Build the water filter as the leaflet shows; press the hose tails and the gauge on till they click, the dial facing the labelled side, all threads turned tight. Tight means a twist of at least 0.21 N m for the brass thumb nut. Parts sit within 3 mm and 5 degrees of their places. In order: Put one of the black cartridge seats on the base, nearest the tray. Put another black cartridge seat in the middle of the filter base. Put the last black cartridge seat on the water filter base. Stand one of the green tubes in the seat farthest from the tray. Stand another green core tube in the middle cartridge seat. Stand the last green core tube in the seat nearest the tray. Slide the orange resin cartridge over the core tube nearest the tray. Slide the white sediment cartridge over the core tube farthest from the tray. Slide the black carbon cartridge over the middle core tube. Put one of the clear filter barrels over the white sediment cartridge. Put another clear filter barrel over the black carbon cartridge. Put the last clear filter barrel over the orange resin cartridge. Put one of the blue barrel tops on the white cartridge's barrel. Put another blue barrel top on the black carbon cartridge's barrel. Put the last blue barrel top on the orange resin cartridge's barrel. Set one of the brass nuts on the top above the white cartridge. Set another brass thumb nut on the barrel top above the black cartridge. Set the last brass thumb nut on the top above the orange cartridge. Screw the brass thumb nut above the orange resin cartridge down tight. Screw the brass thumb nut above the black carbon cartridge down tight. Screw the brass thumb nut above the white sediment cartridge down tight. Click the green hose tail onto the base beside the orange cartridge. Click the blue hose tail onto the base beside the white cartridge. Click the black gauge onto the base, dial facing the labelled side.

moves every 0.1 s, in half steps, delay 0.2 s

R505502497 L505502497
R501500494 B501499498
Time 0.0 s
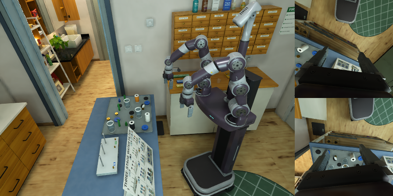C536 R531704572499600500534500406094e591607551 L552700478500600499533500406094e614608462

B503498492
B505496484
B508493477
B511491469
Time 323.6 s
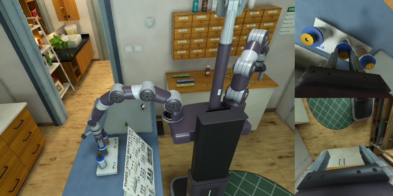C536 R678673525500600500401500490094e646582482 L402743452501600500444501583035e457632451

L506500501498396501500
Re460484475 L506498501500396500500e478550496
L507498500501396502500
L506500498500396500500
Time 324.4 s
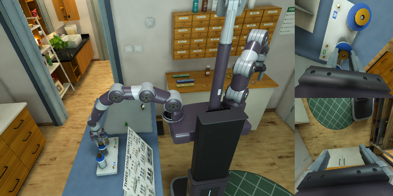C536 R678673525500600500401500490094e646582482 L402743452501600500417501444035e456632451

L507500500500396500500
L504500499500396500500
L504500499500396500500
L507498500500396500500
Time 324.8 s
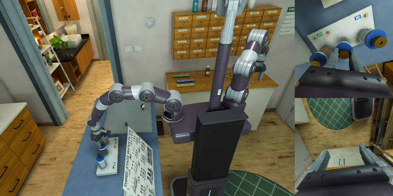C536 R678673525500600500401500490094e646582482 L402743452501600500472500404035e456632451

L507498500500396500500
L506498501498396501500
L506500501500396503500
L506500501501398502500
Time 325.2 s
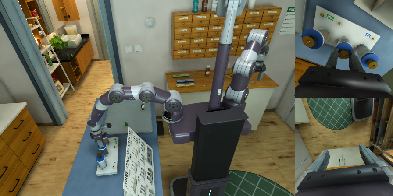C536 R678673525500600500401500490094e646582482 L402743452501600500557499418035e456632451

L506500498500396500500
L506498498500396500500
L506498501500396500500
L506500501500396500500
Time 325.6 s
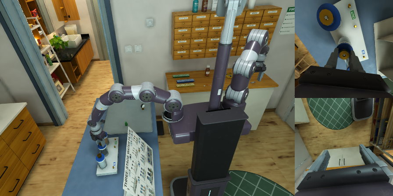C536 R678673525500600500401500490094e646582482 L402743452501600500596499472035e456632451

L507500500500396500500
L506500498500396503500
L504498499500396503500
L507498500500396500500
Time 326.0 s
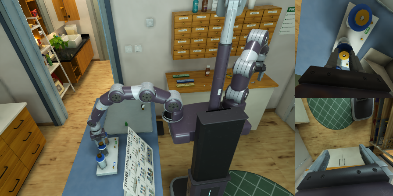C536 R678673525500600500401500490094e646582482 L402743452501600500588499548035e456632451

L507500500500420500500
L506500501500462500500
hold
hold
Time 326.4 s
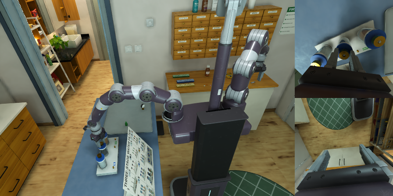C536 R678673525500600500401500490094e646582482 L402743452500600500541500591035e456632451

L506500498500500500495
hold
hold
L506498501498500501495
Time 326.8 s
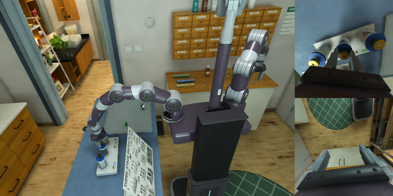C536 R678673525500600500401500490094e646582482 L402743452501600500540500592030e456632451

hold
L504498499501500502495
hold
hold
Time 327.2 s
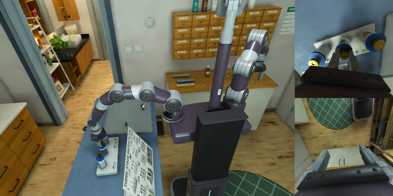C536 R678673525500600500401500490094e646582482 L402743452500600500540500592027e456632451

L504498499500524500500
L504498499500566500500
L504498499500594500500
L504498499500604500500
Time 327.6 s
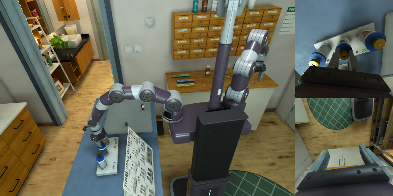C536 R678673525500600500401500490094e646582482 L402743452500600500552500586027e456632451

L504498499500606500500
L504498499500604500500
L504498499500604500500
L504498499500606500500
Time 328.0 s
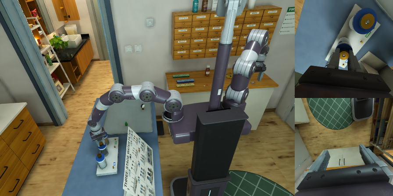C536 R678673525500600500401500490094e646582482 L402743452501600500597499525027e456632451

L504498499500604500500
L503498498500604500500
L503498498500606500500
L503498498500606500500
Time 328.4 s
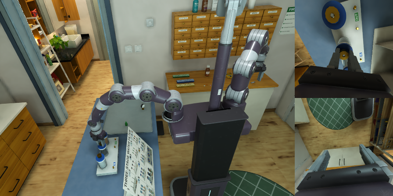C536 R678673525500600500401500490094e646582482 L402743452501600500586499450027e456632451

L503498498500606500500
L504498499500604500500
L503498500501604502500
L503498500501604502500
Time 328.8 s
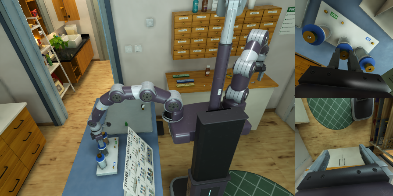C536 R678673525500600500401500490094e646582482 L403743452501600500516500401027e456632451

L503498500500604500500
L503498500500606500500
L503498500501606502500
L503498500501606502500
